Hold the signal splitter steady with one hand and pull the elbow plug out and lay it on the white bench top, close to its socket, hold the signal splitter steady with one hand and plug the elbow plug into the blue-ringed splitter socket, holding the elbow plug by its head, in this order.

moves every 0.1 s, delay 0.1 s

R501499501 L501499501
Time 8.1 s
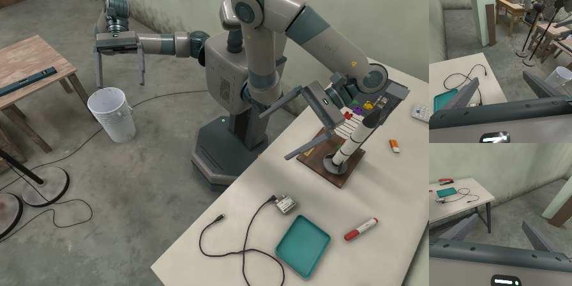C554 R425631404508551414400504492128e380655508 L544631352423559476458480588128e530566413

R501498501 L501498501
R501494501e500496500 L501495501e499496499
R501489501e500491500 L501489501e499490499
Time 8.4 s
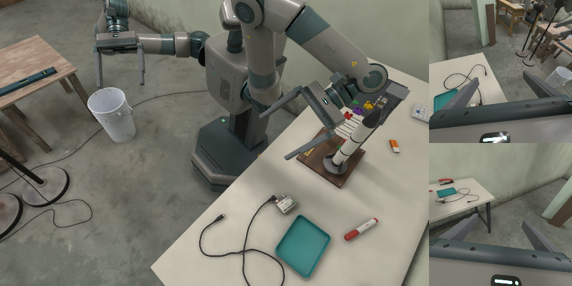C554 R425631405508551414400504492128e380655508 L544631352423559476458480588128e530566413

R501482501e500484500 L501483501e499483499
R501477501e500479500 L501477501e499477499
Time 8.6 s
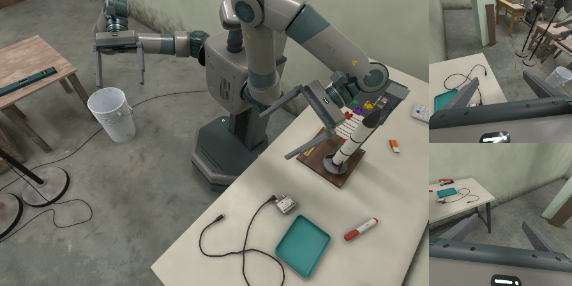C554 R425629405508551414400504492128e380653508 L544630352423559476458480588128e530565413

R501471501e500473499 L501471500e498474499
R501466500e501469499 L501466500e498472500
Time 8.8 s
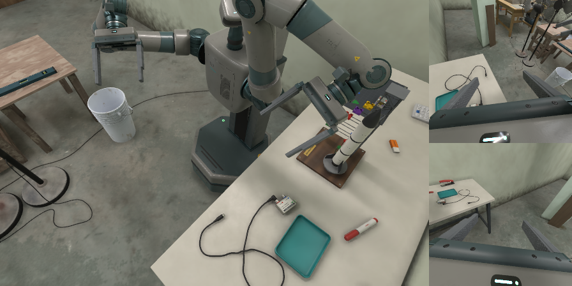C554 R425626405508551414400504492128e380650508 L544627352423559476458480588128e530562413

R501465500e501468499 L501465500e498472501
R501467500e500470499 L501467501e498472501
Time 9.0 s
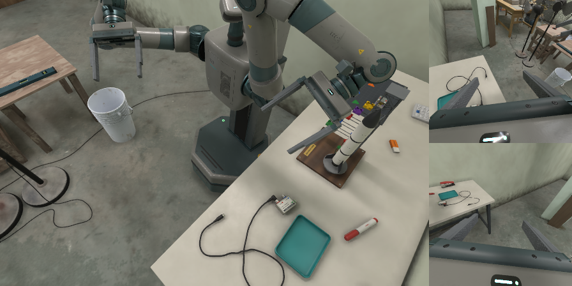C554 R425621405508551414400504492128e380646508 L544622352423559476458480588128e530557413

R501469501e500472499 L501469501e498472500
R500470501e500473499 L501470501e498472499
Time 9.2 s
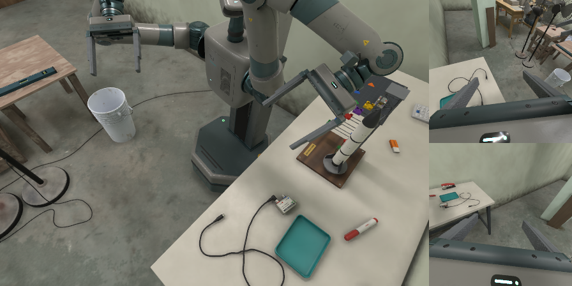C554 R425616404508551414400504492128e380640508 L544617352423559476458480588128e530553413

R500470501e500472500 L500470501e498472499
R501471501e500473500 L501471501e499472499
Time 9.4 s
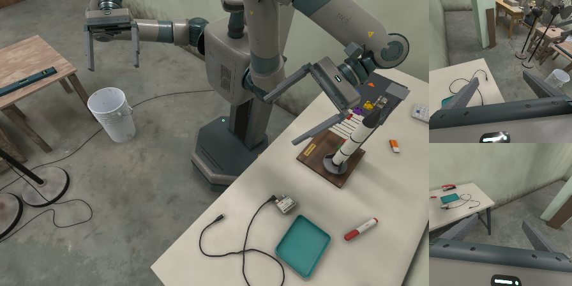C554 R425611404508551414400504492128e380636507 L544612352423559476458480588128e530549413

R501472501e500473500 L501472501e499472499
R501471501e500473500 L501471501e499472499
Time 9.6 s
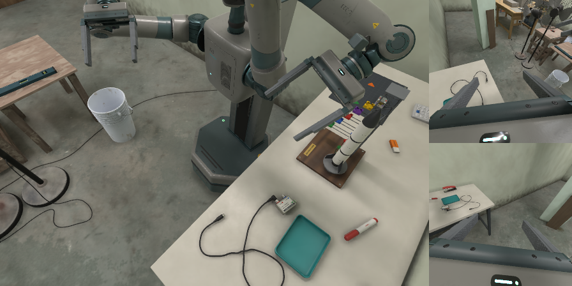C554 R425607404508551414400504492128e380631507 L544608352423559476458480588128e530544413

R501471501e500473500 L501472501e499472499
R501470501e500472500 L501470501e498472499
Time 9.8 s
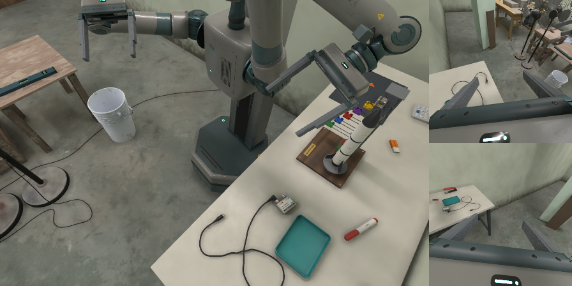C554 R425603405508551414400504492128e380627507 L544603352423559476458480588128e530540413

R501471501e500473500 L501471501e498472499
R501470501e500472500 L501470501e498472499
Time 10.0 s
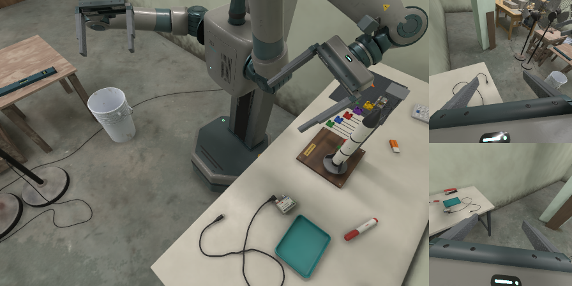C554 R425598405508551414400504492128e380623507 L544599352423559476458480588128e530535413

R501471500e500473500 L501472501e499472499
R501471500e500473499 L501471500e499472499
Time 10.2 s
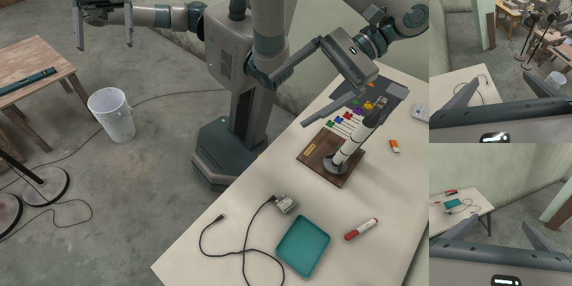C554 R425594405508551414400504492128e380618507 L544594352423559476458480588128e530531413

R501471501e500473499 L501471500e499472499
R501471501e500473500 L501471500e498472499
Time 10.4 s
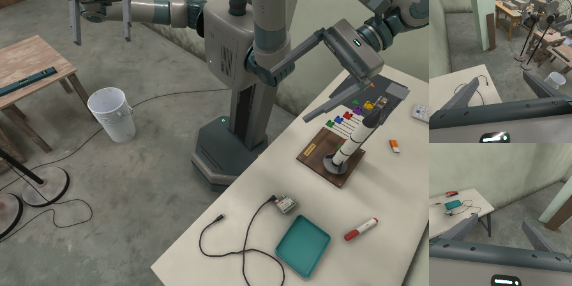C554 R425589404508551414400504492128e380614507 L544590352423559476458480588128e530526413

R501470501e500473500 L501471501e498472499
R501471501e500473500 L501471501e498472499
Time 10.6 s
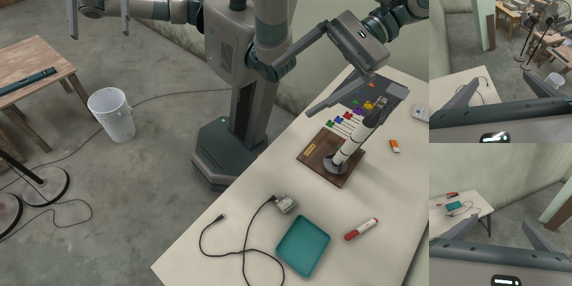C554 R425585404508551414400504492128e380609507 L544586352423559476458480588128e530522413

R501470501e500473500 L501471501e498472499
R501472501e500473500 L501472501e498472499
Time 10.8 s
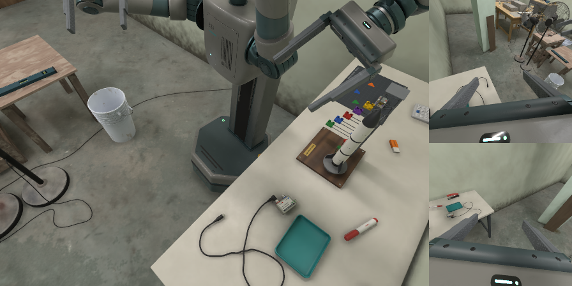C554 R425580404508551414400504492128e380605507 L544581352423559476458480588128e530518413

R501472501e500474500 L501472501e498472499
R501475501e499475501 L501475501e499472498
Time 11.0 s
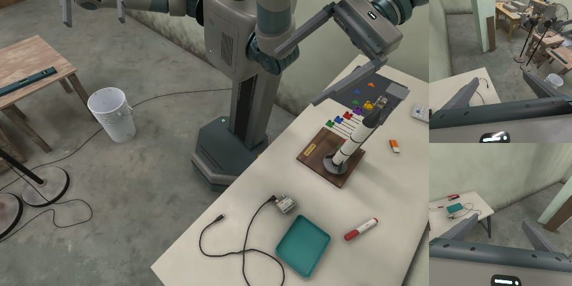C554 R425576405508551414400504492128e380600507 L544577352423559476458480588128e530513413

R501478501e499479501 L501479501e499474497
R501484501e499485501 L501485501e499480497
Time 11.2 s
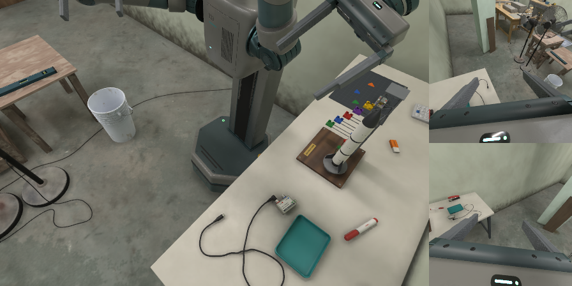C554 R425572405508551414400504492128e380596508 L544573352423559476458480588128e530509413

L501491501
hold
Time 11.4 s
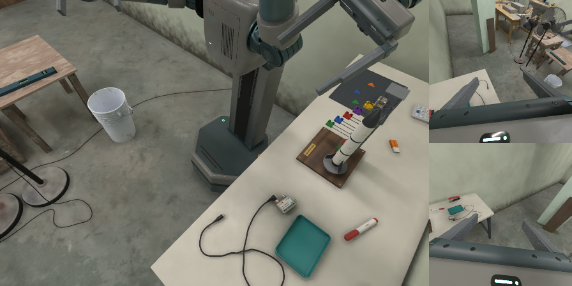C554 R425570405508551414400504492128e380593508 L544571352423559476458480588128e530505413

hold
hold
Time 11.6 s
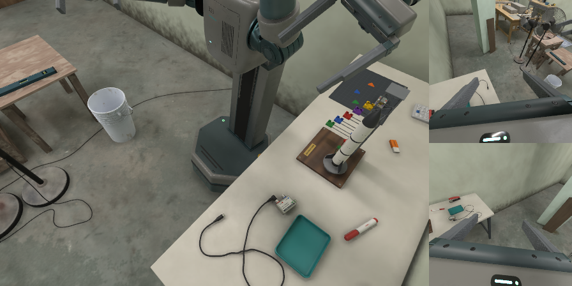C554 R425568405508551414400504492128e380592508 L544569352423559476458480588128e530504413

R508505497500499500460 L502502499501498499460
R515513493500497501460 L504506496502495499460
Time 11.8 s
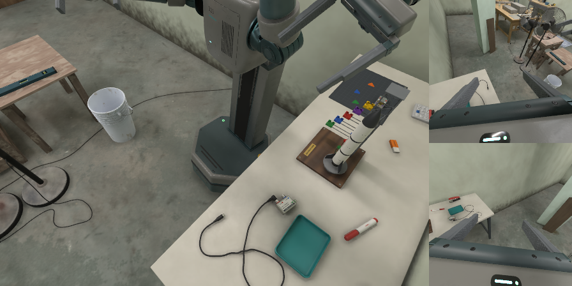C554 R425568405508551414400504492128e380592508 L544569352423559476458480588128e530504413

R525525488500495501460 L507516492504490497464
R532534483501494501460 L509524488506486496500
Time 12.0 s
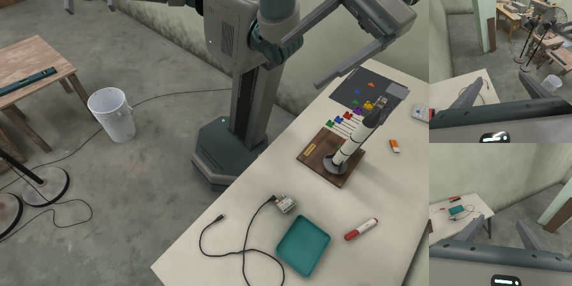C554 R427570404509551415400503491088e380593507 L545570352424560475456479587090e529504412

R540543480501492501460 L511532484508483495500
R545548477501492501475 L513536482509481494500
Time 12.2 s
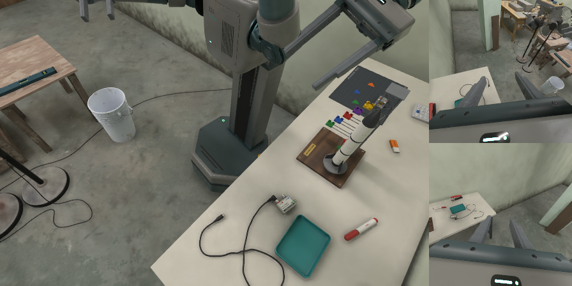C554 R429573402511551415401503489053e380596504 L545572351425561473452478585084e527505410

R549552477501491501500 L514539481510479494500
R550554476502491501500 L514540480510479493500
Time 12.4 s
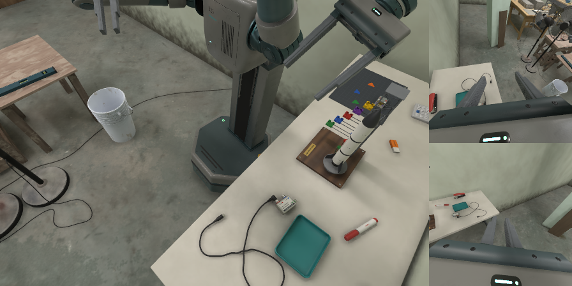C554 R437582398515552416401502484023e380600500 L547579347431565468441476577084e524507406

R551555477502490501500 L513541480510479493500
R550555477502490501500 L513542479510479493500
